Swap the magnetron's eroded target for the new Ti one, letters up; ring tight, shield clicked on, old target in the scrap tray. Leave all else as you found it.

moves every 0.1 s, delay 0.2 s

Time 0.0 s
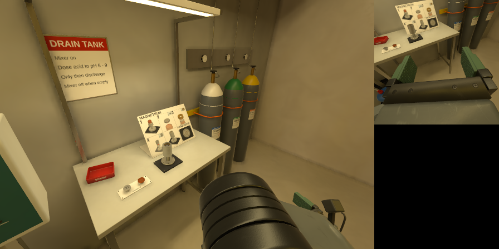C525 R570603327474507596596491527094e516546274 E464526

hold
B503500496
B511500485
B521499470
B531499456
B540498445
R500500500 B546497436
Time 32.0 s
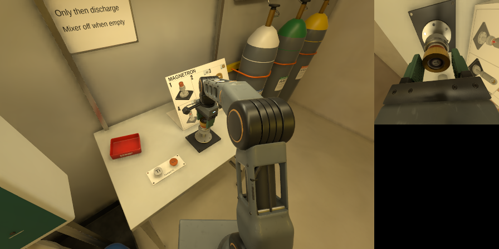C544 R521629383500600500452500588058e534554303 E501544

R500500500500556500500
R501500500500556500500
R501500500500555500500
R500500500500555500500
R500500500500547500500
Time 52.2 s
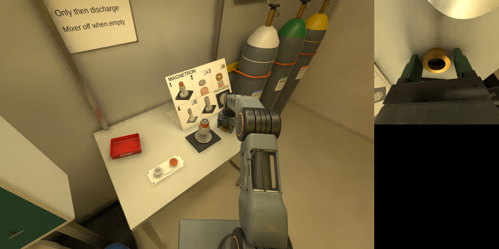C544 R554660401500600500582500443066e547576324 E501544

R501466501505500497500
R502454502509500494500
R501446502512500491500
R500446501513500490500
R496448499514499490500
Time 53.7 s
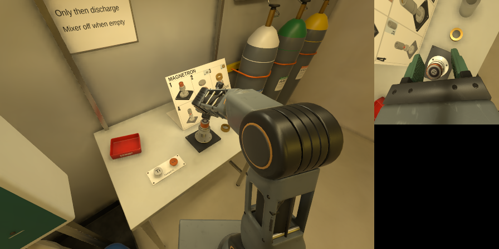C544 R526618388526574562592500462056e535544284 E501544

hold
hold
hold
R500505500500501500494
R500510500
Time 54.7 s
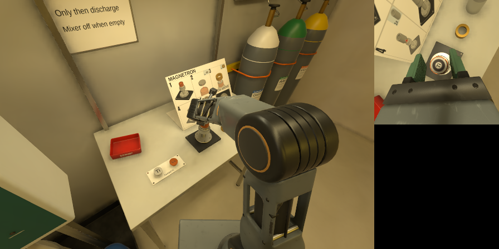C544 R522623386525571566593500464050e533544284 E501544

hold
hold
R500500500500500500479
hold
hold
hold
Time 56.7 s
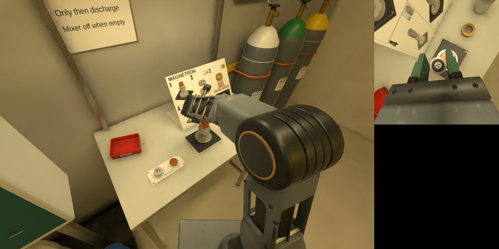C544 R513617385520571568596500472036e532543281 E501544

R444503493500486500500
R444504493500486500500
R444505492500485500500
R444507492500485501500
R445509492499486501500
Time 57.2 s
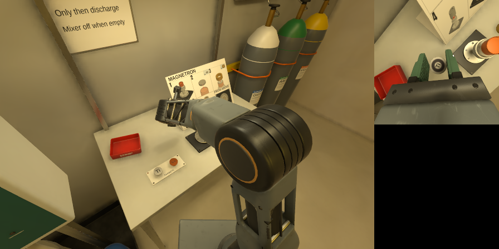C544 R483618381503571571600499497036e525544282 E501544

R445511492499486501500
R446513492500486500500
R447515492500487500500
R446517492500487501500
R446518492500486501500
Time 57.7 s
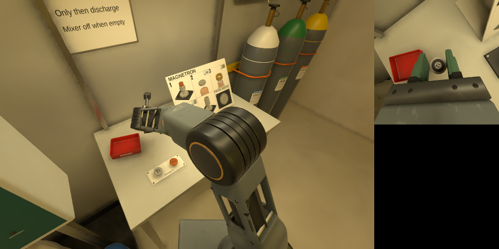C544 R453624376484571568597499523036e515549286 E501544

R448518492500486500500
R454521493500488500500
R462525495500490501500
R478524497500494501500
R491520499
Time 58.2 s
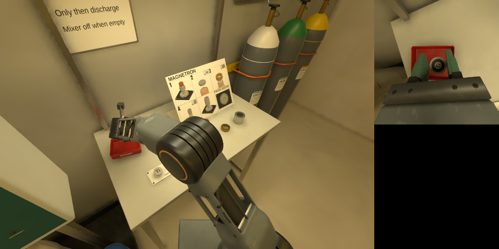C544 R426634372469571563589499545036e501559291 E501544

R498511500
hold
hold
hold
hold
R500508500
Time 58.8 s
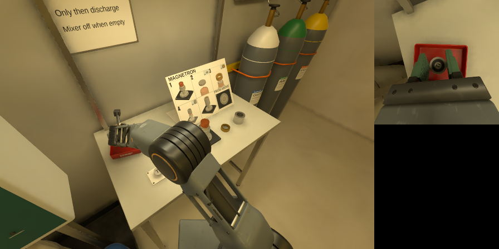C544 R422641371466571562588500548036e496564294 E501544

R500516500
R500523500
R501525500
R500521500
R500515500501500500500
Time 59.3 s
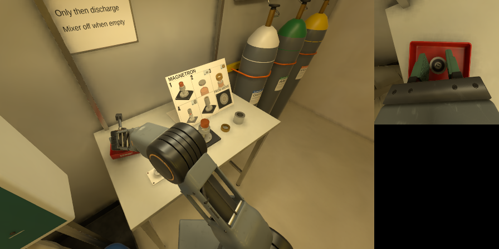C544 R422649371466571562588500548036e495567295 E501544

R500510500
R501508500
hold
R501502500
hold
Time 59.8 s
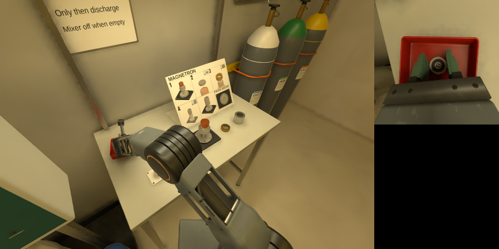C544 R422655371466571562588500548036e492570297 E501544

hold
R500501500499500500510
R500500500499500500515
hold
hold
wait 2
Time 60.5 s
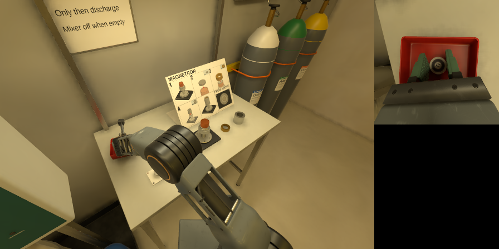C544 R422655371466571562588500548036e493570297 E501544

hold
R501498501
R501491500
R500482500
R501469499
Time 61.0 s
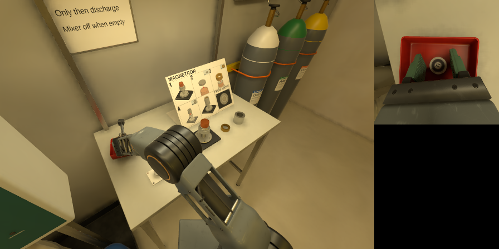C544 R422655372466571562588500548051e493570297 E501544

R505461496
R518464487500502500500
R530476477500505500500
R538490471500507499500
R541498468500507499505
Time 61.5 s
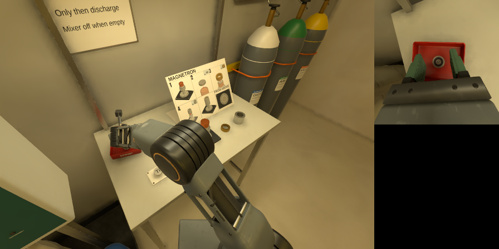C544 R425639369467571562588500547051e499561292 E501544

R542504467500507500500
R543508467500507500500
R543511467500507500500
R541512468500507500500
R540513470500507499500
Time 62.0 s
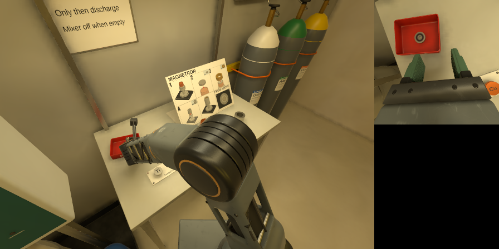C544 R446638352475571566593500536056e512548280 E501544

R535513474500506499500
R527511480499504500500
R518507486499503500500
R509504493
hold
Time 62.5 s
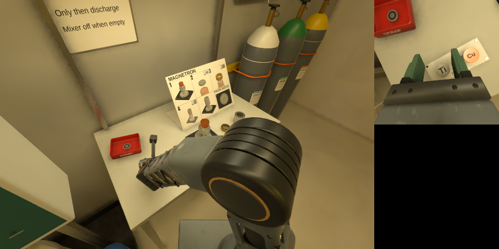C544 R465643338482571568597500526056e520543272 E501544

hold
hold
R500506499500500500494
R499512499
R498513499
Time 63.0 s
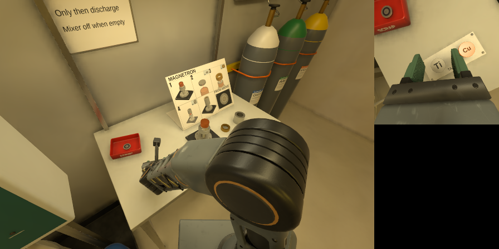C544 R468644336483571568597500524056e521543272 E501544

R499510499
R500508499
R500507500
hold
R500501500
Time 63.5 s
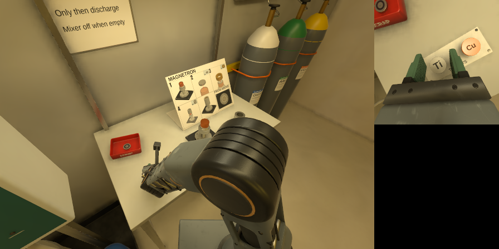C544 R467650335483571568597500524050e516545274 E501544

hold
R500500500500500500479
hold
hold
hold
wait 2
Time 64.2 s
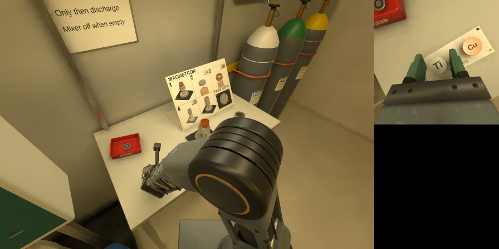C544 R467651335483571568597500524045e515545275 E501544

hold
hold
R500500500500500500492
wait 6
R500491500
R501480501
R505467504
R510458509
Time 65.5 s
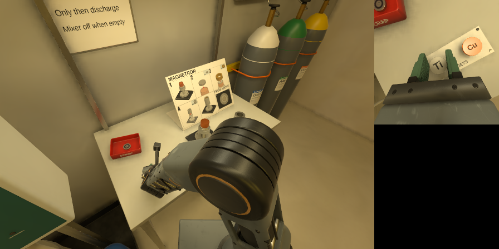C544 R467650335483571568597500524036e517545274 E501544

R513453512
R516452515500501500500
R522456521500504500500
R529463527500508499500
R535474533500511499500
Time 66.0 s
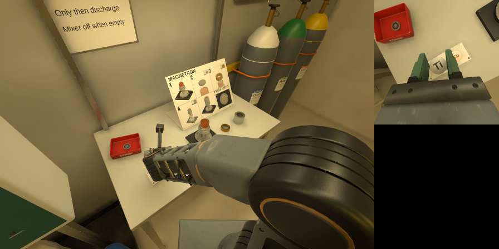C544 R472628341483571568597500524036e533539264 E501544

R538485536501513499500
R542493539501515500500
R542498539500516500500
R543500539500516499500
R542501538500516499500
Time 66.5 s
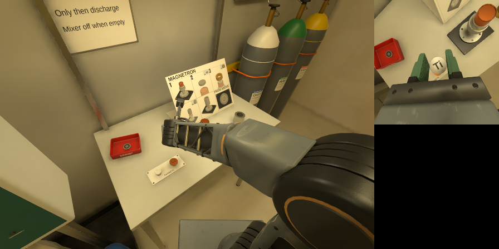C544 R491615358497571571600500504036e537539263 E501544

R542502538501516499500
R542502537501515499500
R536504532500513500500
R528507525500511500500
R516512515501507499500
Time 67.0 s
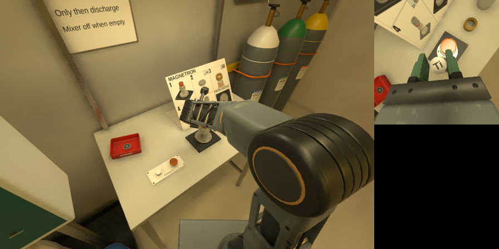C544 R514616379518571568597500475036e534541275 E501544

R507514507501503499500
R502510502
R500504500
hold
hold
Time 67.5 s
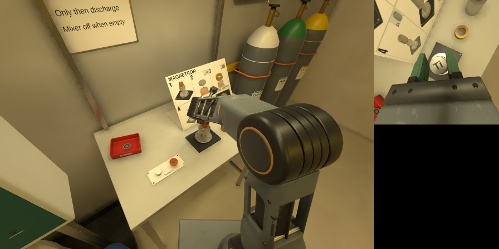C544 R523621386525571566594500465036e533543283 E501544

R500504500
R500507500
R500508500
R500506500
R500503500
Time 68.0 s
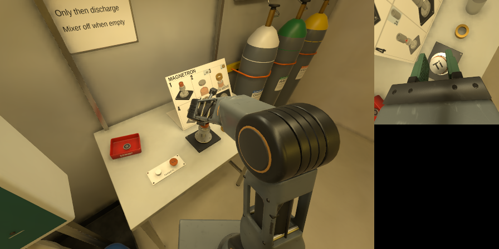C544 R522622386525571566594500465036e533544284 E501544

hold
hold
R500501500500500500515
hold
hold
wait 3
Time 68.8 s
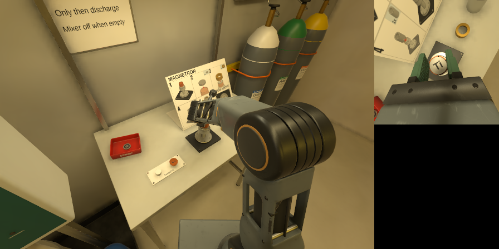C544 R522624386525571566594500465038e533544284 E501544

hold
R500499500
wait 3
R501491501499500500518
R504483502498501501500
R519484509493504503500
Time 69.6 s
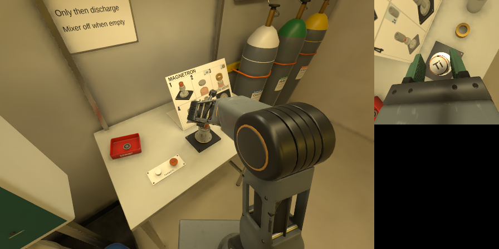C544 R522624386525571566594500465051e533544284 E501544

R535492517487507506500
R544500523484509508500
R546504523483510509500
R544511522482510510500
R539519520481509511500
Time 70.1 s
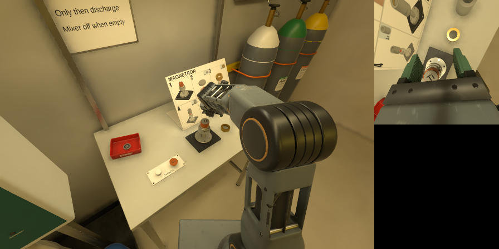C544 R535619393525582551590500456069e536545289 E501544

R530531515481506511500
R521541509482504511500
R511548504484503511500
R503548500487502510500
R499538498490500507500
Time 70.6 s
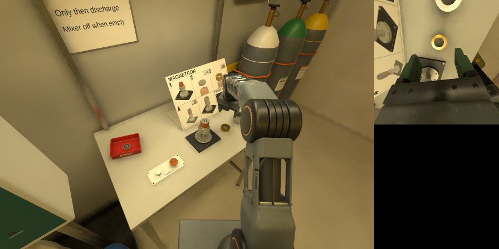C544 R554632402512598517583500444069e544560311 E501544

R499525499493500504500
R500512500497500502500
hold
hold
hold
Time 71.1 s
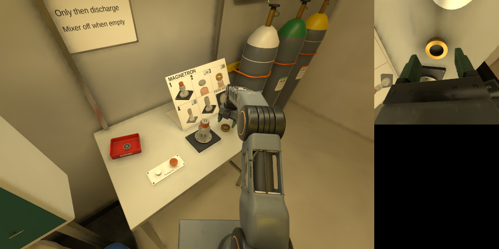C544 R554649401500600500582500443069e547572321 E501544

R500506500
R500512500
R500518500
R499520499
R499518499
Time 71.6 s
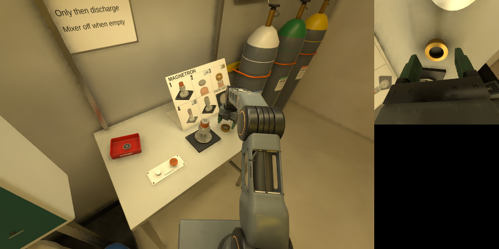C544 R554652401500600500582500443069e547573322 E501544

R500513500
R500507501
hold
R500500500
R500500499500500500472
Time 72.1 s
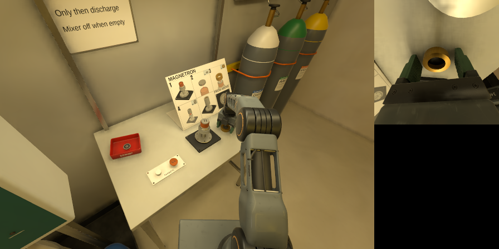C544 R554660401500600500582500443069e547576324 E501544

hold
hold
hold
hold
hold
hold
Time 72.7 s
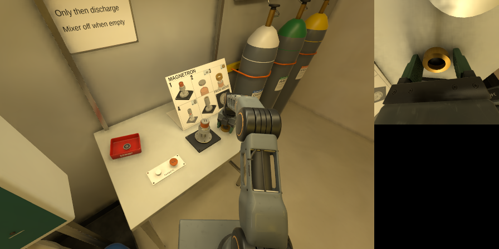C544 R554660401500600500582500443059e547575324 E501544

hold
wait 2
R500490500
R500479500
R500464500
R500454501
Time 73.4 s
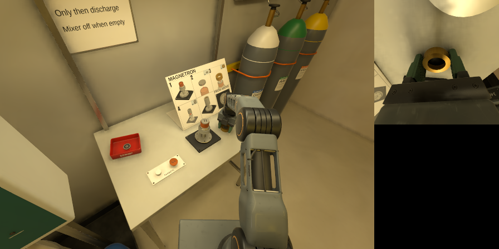C544 R554658401500600500582500443050e547575323 E501544

R500447500
R498447498500499500500
R490448494500495500500
R480453489499491500500
R468466483500486500500
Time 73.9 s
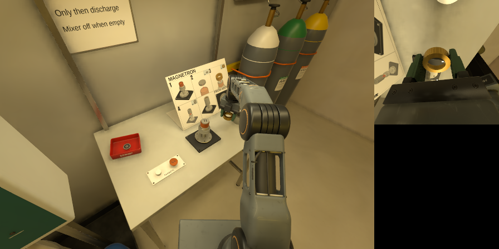C544 R554634401500600500582500443050e547567318 E501544

R459482477500481500500
R453493474500478500500
R453498474499478500500
R459503477499481501500
R468506481500485501500
